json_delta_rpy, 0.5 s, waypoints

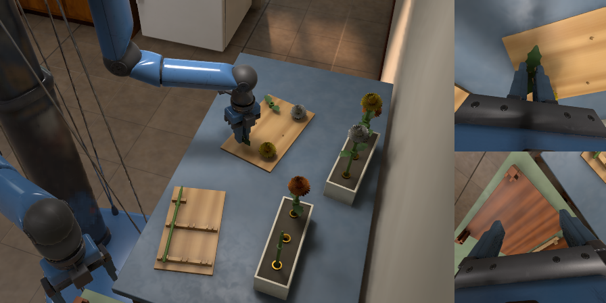R 441 -216 210, 7 0 -100, 20 98 1, 94. L 313 412 56, 0 0 -100, 31 95 0, 15. Base. Camera 905 -324 1048, -44 50 -75, 75 66 0

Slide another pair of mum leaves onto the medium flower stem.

{"right": {"position": {"x": 0.7, "y": -0.1, "z": 0.3}}, "left": {"position": {"x": 91.3, "y": -80.1, "z": 61.6}, "rotation": {"roll": -0.9, "pitch": 0.2, "yaw": 27.2}, "grip": 0.13}, "base": {"forward": 0.1, "left": -0.1, "turn_left": 0.0}}
